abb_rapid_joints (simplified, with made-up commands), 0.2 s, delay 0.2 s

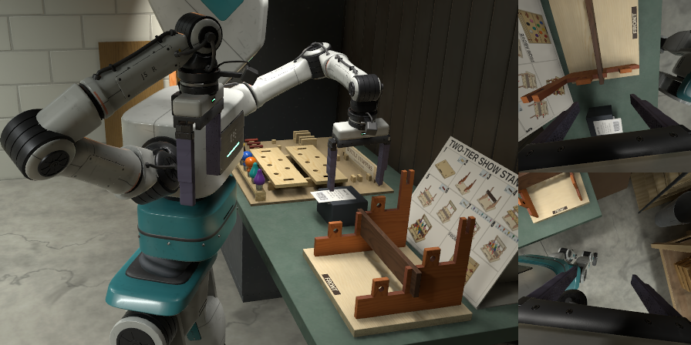R joints 27 119 29 122 149 -115 47, 180 -320 371, 0 0 -100, 0 -100 0, 128. L joints 118 38 -104 105 109 -96 2, 419 190 192, -2 15 -99, -89 -46 -5, 120. Torso joints 392. Base. Camera 498 -1252 786, -21 90 -37, 97 23 2
T_ROB_R: MoveAbsJ [27.1,119.1,29.0,122.0,149.5,-115.3,47.3], v10, fine, tool0;
T_ROB_R: g_MoveTo 128.0;
T_ROB_L: MoveAbsJ [117.9,37.6,-104.1,105.4,109.5,-96.1,1.9], v10, fine, tool0;
T_ROB_L: g_MoveTo 120.4;
Set_torso [391.8];
Set_base [0.0,0.0,0.0];

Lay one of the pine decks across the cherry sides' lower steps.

T_ROB_R: MoveAbsJ [27.1,119.2,29.0,121.9,149.5,-115.3,47.2], v10, fine, tool0;
T_ROB_L: MoveAbsJ [120.2,57.7,-107.0,118.6,104.1,-97.2,-4.0], v500, fine, tool0;
